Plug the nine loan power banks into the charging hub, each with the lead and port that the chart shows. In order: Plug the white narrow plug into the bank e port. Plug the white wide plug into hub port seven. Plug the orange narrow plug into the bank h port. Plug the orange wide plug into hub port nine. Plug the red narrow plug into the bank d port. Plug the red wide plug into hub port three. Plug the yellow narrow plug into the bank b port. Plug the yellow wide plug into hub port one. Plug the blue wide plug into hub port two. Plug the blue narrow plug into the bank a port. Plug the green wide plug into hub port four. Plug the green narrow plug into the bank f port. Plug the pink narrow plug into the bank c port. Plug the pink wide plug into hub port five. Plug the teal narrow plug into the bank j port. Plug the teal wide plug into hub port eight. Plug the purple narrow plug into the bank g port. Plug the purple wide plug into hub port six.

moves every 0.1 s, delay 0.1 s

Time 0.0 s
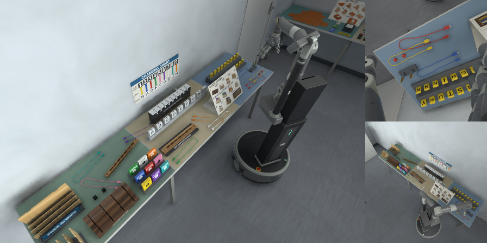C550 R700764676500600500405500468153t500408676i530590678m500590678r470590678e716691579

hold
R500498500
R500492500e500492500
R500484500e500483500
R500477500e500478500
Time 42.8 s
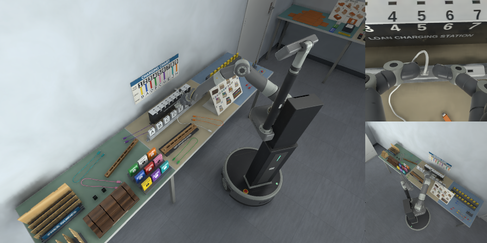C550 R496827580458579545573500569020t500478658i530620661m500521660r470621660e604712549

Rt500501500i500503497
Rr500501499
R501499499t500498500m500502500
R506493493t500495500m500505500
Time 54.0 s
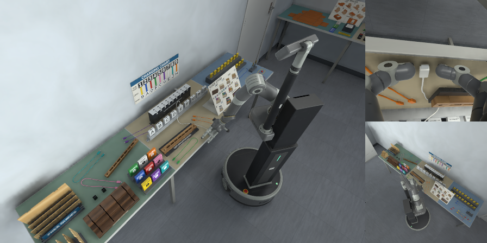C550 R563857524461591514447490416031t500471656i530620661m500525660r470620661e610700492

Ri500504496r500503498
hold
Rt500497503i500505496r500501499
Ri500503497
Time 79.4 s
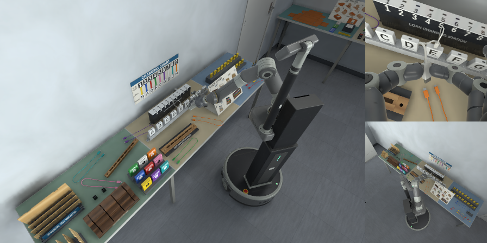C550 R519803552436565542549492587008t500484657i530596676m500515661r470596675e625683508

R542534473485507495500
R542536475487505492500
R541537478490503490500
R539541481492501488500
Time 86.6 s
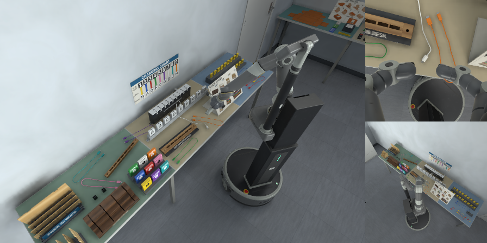C550 R555799533468591525555497583029t500473657i530623659m500525660r470625657e651670520

B500500529
R500500499 B500500536
B500500542
B500500548
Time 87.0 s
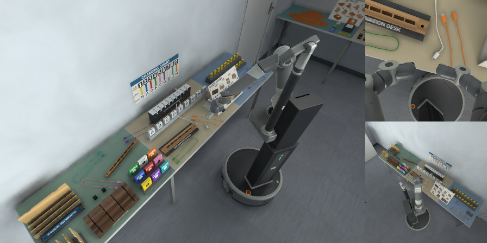C550 R553799520466591521547497588029t500473657i530623659m500525660r470625657e649670517

B500500553
B500500558
R500500500500499500500 B500500562
B500500567
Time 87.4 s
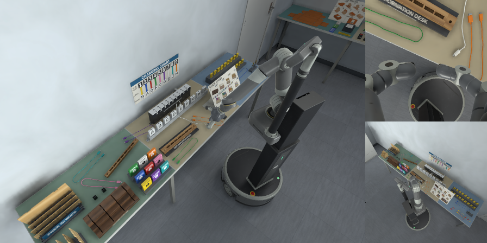C550 R551799498462591515531497595029t500473657i530623659m500525660r470625657e647670511

R501500500 B500500571
B500500574
B500500577
R500499499 B500500580
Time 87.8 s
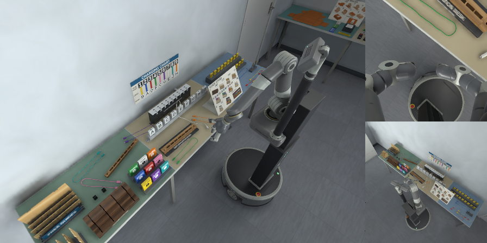C550 R555800469460591507509497600029t500473657i530623659m500525660r470625657e646670503

B500500581
B500500582
B500500584
B500500584
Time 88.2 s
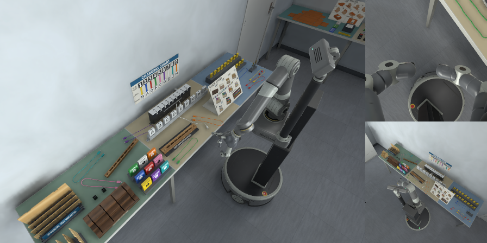C550 R567799438460591496484497599029t500473657i530623659m500525660r470625657e647670494

B500500583
B500500583
R500500501 B500500582
B500500579
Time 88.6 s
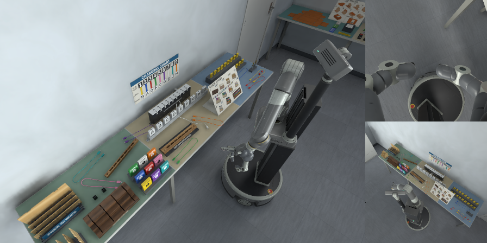C550 R587799411462591486460497591029t500473657i530623659m500525660r470625657e650670485

B500500576
B500500574
B500500570
B500500567
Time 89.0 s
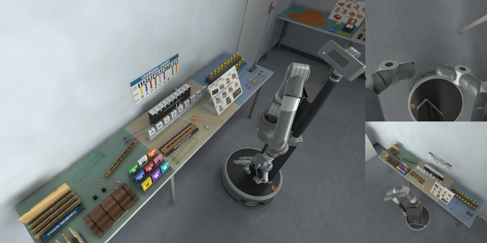C550 R610799392466591478440497580029t500473657i530623659m500525660r470625657e655670478

B500500562
B500500557
B500500551
B500500546
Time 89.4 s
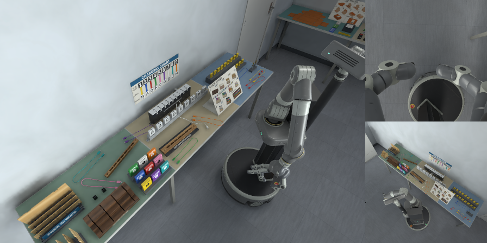C550 R632799380471591472426497567029t500473657i530623659m500525660r470625657e660670473

R499500501 B500500541
B500500535
B500500528
B499500521
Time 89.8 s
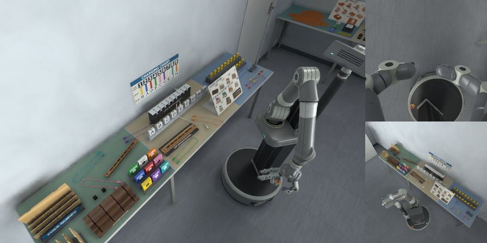C550 R646799375474591469419497558029t500473657i530623659m500525660r470625657e663670470

B499500515
R499500500500501500500 B500500508
B503500503
R499500500 B511500500
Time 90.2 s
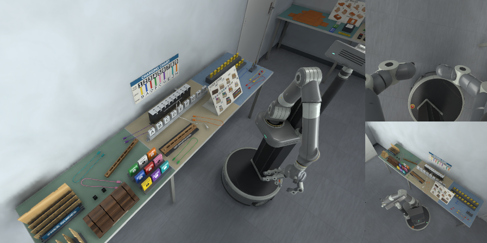C550 R651799374475591468417497556029t500473657i530623659m500525660r470625657e665670469

B524500499
B536500499
B547500499
B555500500
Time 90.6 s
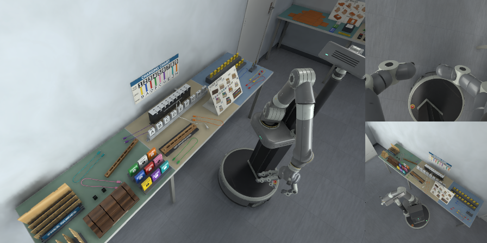C550 R639799371475591468417497556029t500473657i530623659m500525660r470625657e656670467

B560500500
B562500500
B561500500
B557500500
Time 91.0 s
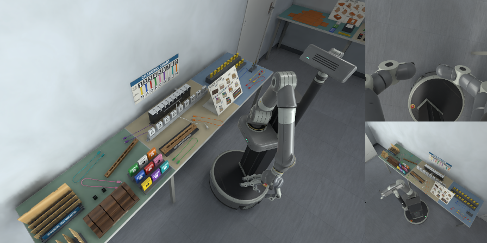C550 R614799364475591468417497556029t500473657i530623659m500525660r470625657e631670461

B551500500
B541500500
B530500500
B517500500
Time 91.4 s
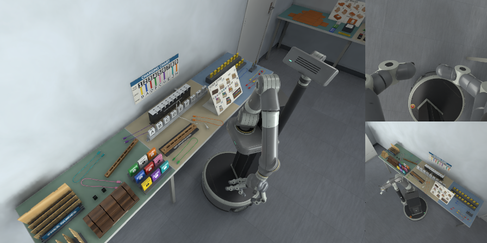C550 R594800359475591468417497556029t500473657i530623659m500525660r470625657e610670455

hold
hold
hold
hold
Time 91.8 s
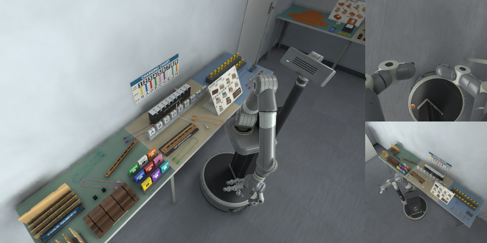C550 R592799359475591468417497555029t500473657i530623659m500525660r470625657e605670454

hold
hold
R498503513501500500500
R494506527502500500500
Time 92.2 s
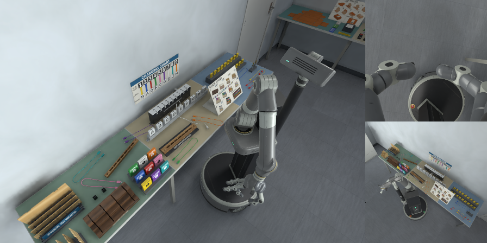C550 R592800359475591468417497555029t500473657i530623659m500525660r470625657e605670454

R492508540506500500500
R491510549511501500500
R489512553515502498500
R489513554516504496500
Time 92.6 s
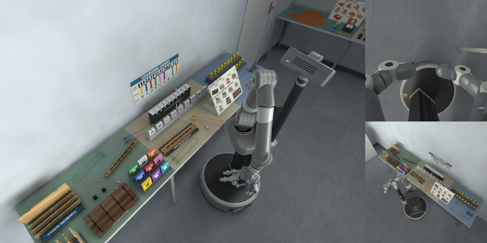C550 R588804378475595479417490555029t500473657i530623659m500525660r470625657e606668461

R488513555518507494500
R488513555519510491500
R487513554520513488500
R487513554519516486500
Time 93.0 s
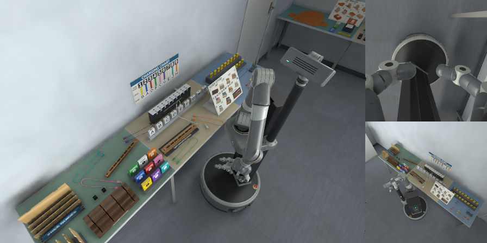C550 R583810403485599506423484562029t500473657i530623659m500525660r470625657e604668464

R487513552518518485500
R488513550516518484500
R488512548514519484500
R488512547513521484500
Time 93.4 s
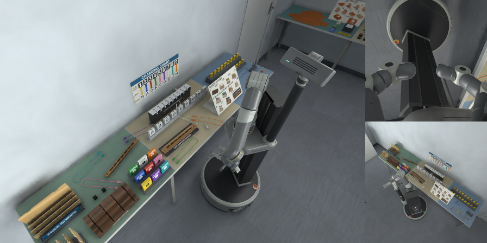C550 R579815426513594530437484576029t500473657i530623659m500525660r470625657e596670458

R488512547511522485500
R488511547509523486500
R488511547507524487500
R489511546505524488500
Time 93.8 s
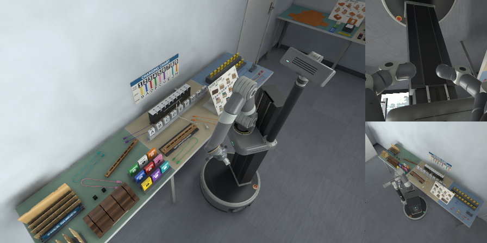C550 R574820447545583533463483591029t500473657i530623659m500525660r470625657e581674454

R489511546503525490500
R490511547501526492500
R491510547500527495500
R491510548499527497500
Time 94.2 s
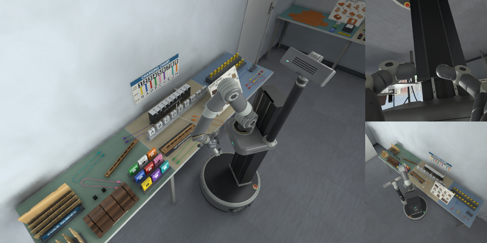C550 R570825467566574513499484599029t500473657i530623659m500525660r470625657e563681458

R491510548498527501500
R491511550499526504500
R492511553500526507500
R492511555501525509500
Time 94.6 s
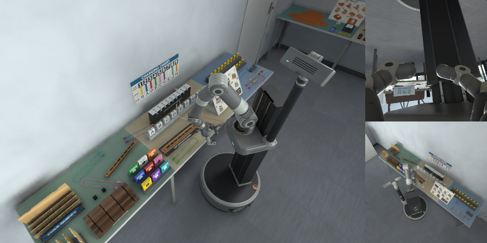C550 R566829488564575483539487591029t500473657i530623659m500525660r470625657e551685474

R492511556503523511500
R491512557504520510500
R490513558505518507500
R490514558505517504500
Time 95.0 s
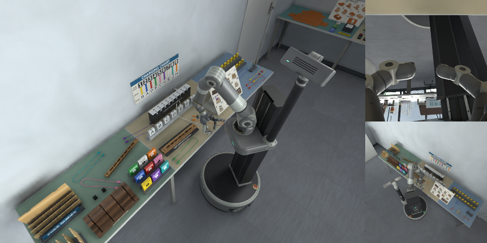C550 R562835512544583467569492572029t500473657i530623659m500525660r470625657e549687493

R490518554504513502500
R491522547503509500500
R494525531502505499500
R497526515502501499500e486523517
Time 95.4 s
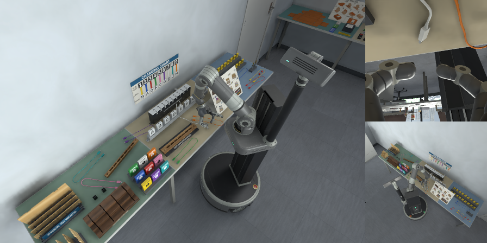C550 R558844535536586463581490558029t500473657i530623659m500525660r470625657e542698509

R499517504
R499505500501500500500
hold
hold
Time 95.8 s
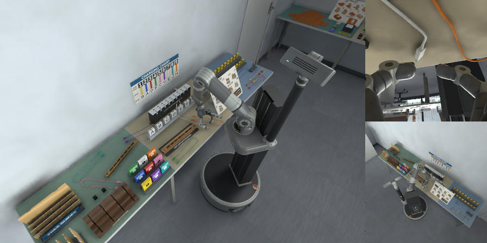C550 R558849537537585464581489557029t500473657i530623659m500525660r470625657e538704514

R498505500t500503501m500497500
R496510500t500502499i500501499m500495498r500498502
R496511500t500502501i500502498m500497500r500500501
R498510500t500503499i500501499m500495498r500498502
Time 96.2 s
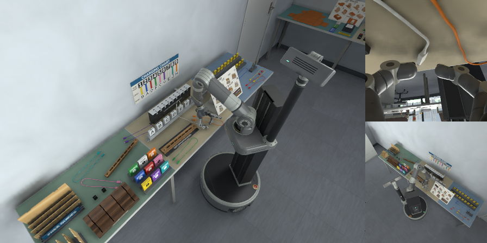C550 R557852537537585464581489557025t500475658i530623659m500522660r470624657e537706514

R500510499t500501501i500502498m500500501r500500499
R500509500i500503497
R500507500m500502501r500503497
R500504500
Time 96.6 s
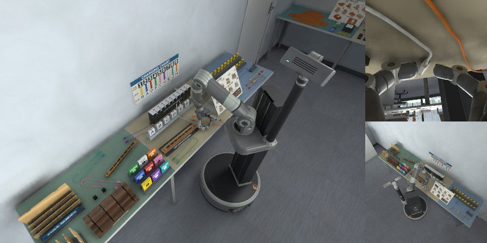C550 R556856537537585464581489557022t500476658i530622659m500521660r470620661e535709516

hold
Rt500499500
Rr500505496
hold
Rt500504501i500503497m500496500r500502498
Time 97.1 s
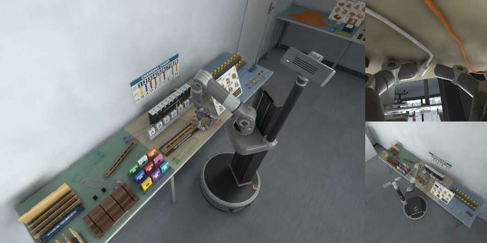C550 R556857537537586464581489557023t500476657i530622659m500522660r470622659e534710516

Rm500495500
Rm500495500
R500501500500499500500t500504500m500495500
Rm500495500
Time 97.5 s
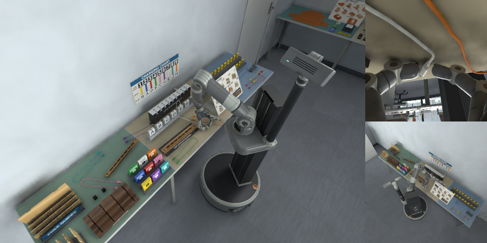C550 R556857537537586464581489557016t500479658i530622659m500518660r470625657e534710516

R500501500500500500500t500503500m500495500
Rt500500501m500499500
Rt500503498i500501499m500492495r500497503
Rt500509495i500498502m500484490r500493506
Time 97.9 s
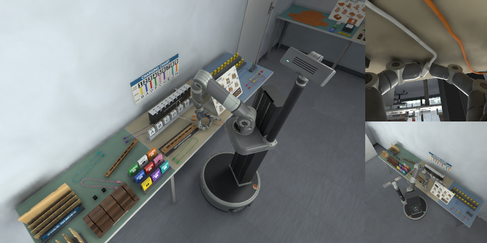C550 R556857537537586464581489558010t500482658i530622659m500515661r470625657e534710516

Rt500513493i500494505m500478486r500493506
Ri500491507r500492506
R500500500i500490508m500481489r500492506
Ri500491507r500492506
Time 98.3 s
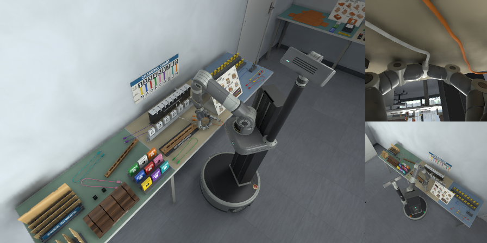C550 R556857537537586465581488558003t500484656i530621661m500511658r470618663e534710516

Rt500511494r500492505
Rt500512494i500489508m500480488r500492505
Rr500492505
Rr500492505
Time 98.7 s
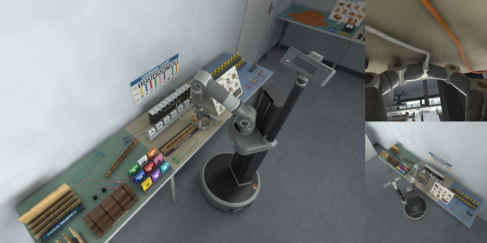C550 R556857537538586465581487557003t500484656i530617663m500511659r470608670e534710515

hold
R499492499499500502500
R498479500502500502500
R497467502510502502500r500498500
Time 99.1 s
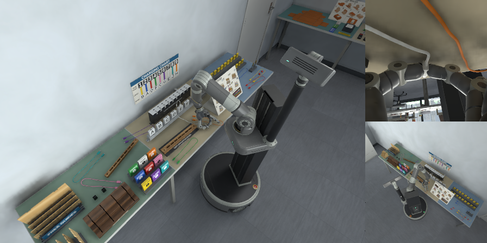C550 R556855537538586466581487557003t500485657i530610669m500511659r470600674e534709514

R495460505519503502500m500481488e524457456
R494461506522504503500m500479487r500498501e527459452
R494466507522504503500r500496502e524469451
R493471507521504502500e519478452
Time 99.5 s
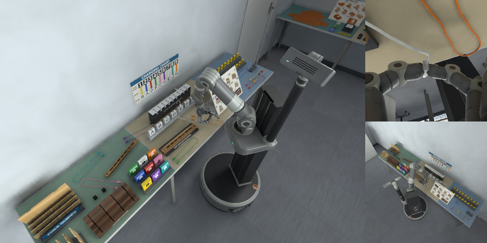C550 R554840539534593486584477550003t500485657i530604673m500511659r470598675e544692497

R493474506520504501500r500497501e516485454
R493474507520505501500
R493474508519506502500
R493472508519508502500
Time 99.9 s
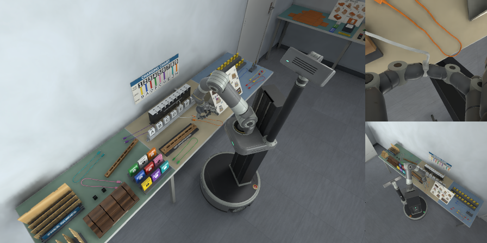C550 R551827543530594512588467535003t500485657i530604673m500511659r470594676e552684477

R492469510520510501500
R489466513520512501500
R484462519520517501500
R478463528520521500500
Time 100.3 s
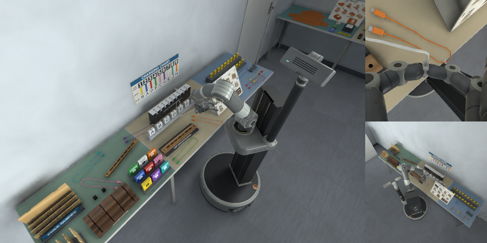C550 R548814548531589534593464511003t500485657i530604673m500511659r470595676e556685458

R472468536520522499500
R468477542520522499500e451552495
R466487546521520499500e448558505
R465493548522518500500
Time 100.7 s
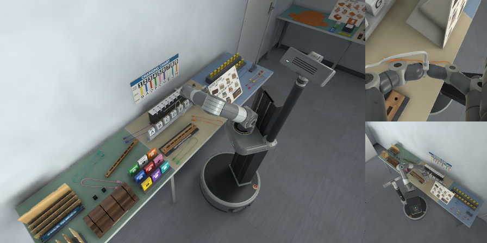C550 R537800563544577546590467471003t500485657i530604673m500511659r470595676e541702449

R464495547524515502500
R465495548525512503500m500481489
R465495549523509503500m500479487
R464495550517506503500
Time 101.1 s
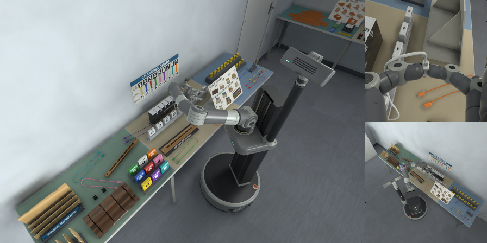C550 R522796584555560557579484441003t500485657i530604673m500511659r470595676e521731456

R465494550509502502500t500512493
R466500546503500502500e490515552
R467518538500502504500e493517555
R468534531500503504500e496525552
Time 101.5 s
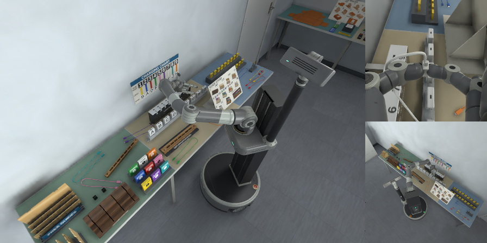C550 R507795605558552562575496434003t500485657i530604673m500511659r470595676e514745476

R471543527501499500500e498534543
R476542522501495498500e500534531
R483537515500495498500
R489526508
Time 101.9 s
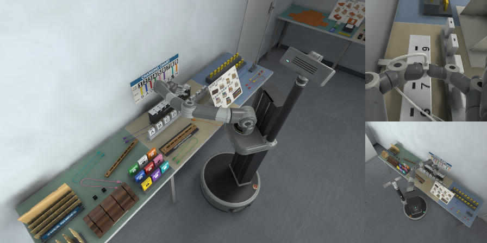C550 R494812617559552562574497433003t500485657i530604673m500511659r470595676e513759496

R495513504500498500500
Rt500512494m500480488
Rt500508496i500503498m500485492r500498501
Rt500505498i500502498m500490495
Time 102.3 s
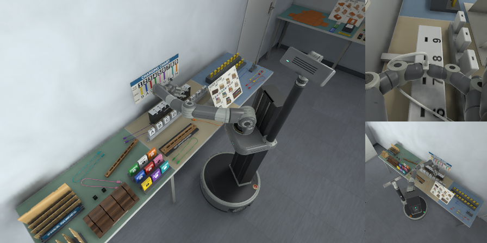C550 R492819619558552563575496435003t500485657i530604673m500511659r470595676e513764501

Ri500503498
Rr500500499
Rr500501499
hold
hold
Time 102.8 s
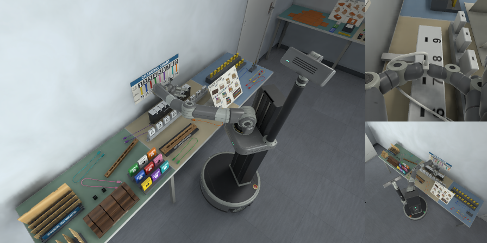C550 R492819619557552563576496435004t500484657i530603673m500511660r470593676e513764500

hold
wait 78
R500500499
R498502496500502498500
R495504493499504496500
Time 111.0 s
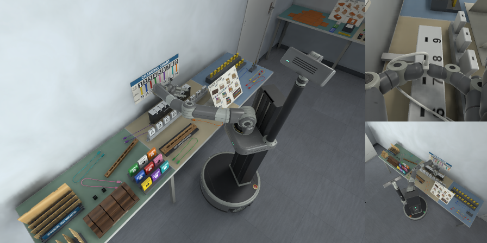C550 R492819619557552563576496435004t500484657i530604673m500511660r470594676e513764500

R496506495499503497500t500507497i500504497m500488494r500501500
R499505499t500508496m500486492
R501503499m500487493r500500501
R500502499t500506497m500489494
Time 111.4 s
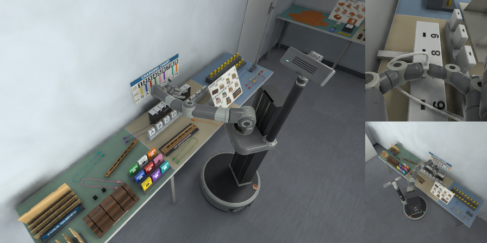C550 R490821617562550561573492432004t500484657i530603673m500511660r470595676e514767505

R500503500r500499500
R500503500
R500502500
R500503500t500507497m500488494
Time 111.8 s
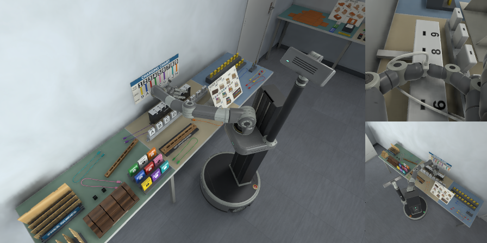C550 R490822617562550561573493432004t500484657i530602674m500511660r470593677e514768505

Rt500508496m500486492r500501500
Rt500509495m500484490
Rt500511494m500482489
Rt500512494m500480488
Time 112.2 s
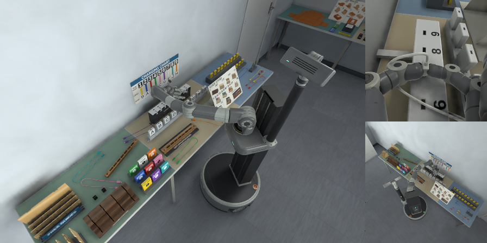C550 R490822617562550561573493432003t500484657i530602674m500511660r470595676e514768505

Rt500513493m500479487
R501502500
R501503500
R501505500
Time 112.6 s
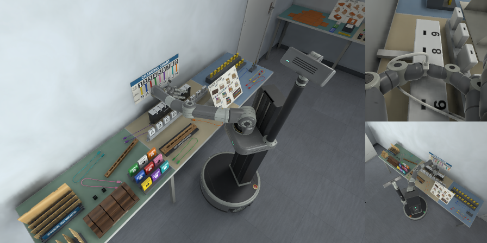C550 R490822617561550561573493432003t500485657i530602674m500511660r470595676e514768505

R501507500
R501508500
R501509500
R502510499
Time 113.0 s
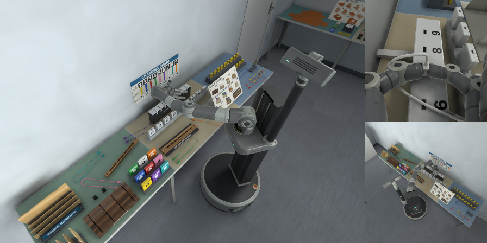C550 R490823617561550561573493432003t500485657i530602674m500511660r470595676e515769505

R502511499
R501510500
R501510500
hold
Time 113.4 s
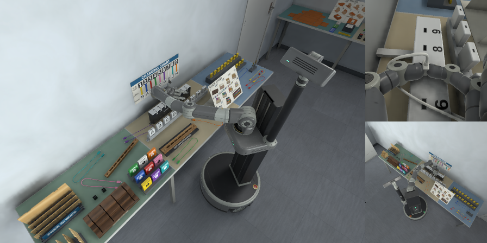C550 R490824617561550561573493432003t500485657i530602674m500511660r470595676e515770505

R501510499
hold
hold
R501505499
R501501499
